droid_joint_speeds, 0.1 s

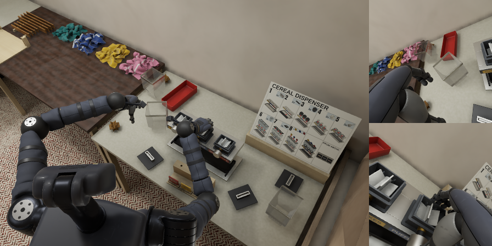R joints 34 15 -21 97 -7 -93 44, 632 -240 214, 11 -6 -99, 86 -49 13, 96, tips 15 -15 122, 21 102 124, 4 101 124, -12 101 121, -28 90 109. L joints 94 25 -95 86 61 -69 66, 651 69 308, 0 1 -100, -100 3 0, 77, tips 15 -1 124, 24 -92 126, 6 -93 126, -10 -40 66, -22 -39 59. Torso joints 734. Base. Camera -195 -320 1337, 61 11 -78, 12 -99 -5

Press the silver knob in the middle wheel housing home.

[0.02, 0.00, 0.00, 0.01, 0.00, -0.02, -0.01, 0.00, 0.000, -0.028, -0.014, 0.000, 0.038, -0.007, 0.001, 0.051, -0.011, 0.000, 0.049, -0.011, 0.002, 0.022, -0.009, 0.00, 0.00, 0.00, 0.01, 0.00, 0.00, 0.00, 0.20, 0.000, 0.000, 0.000, 0.000, 0.000, 0.000, 0.000, 0.000, 0.000, 0.000, 0.000, 0.000, 0.000, 0.000, 0.000, 0.000, 0.000, 0.000, 0.00]
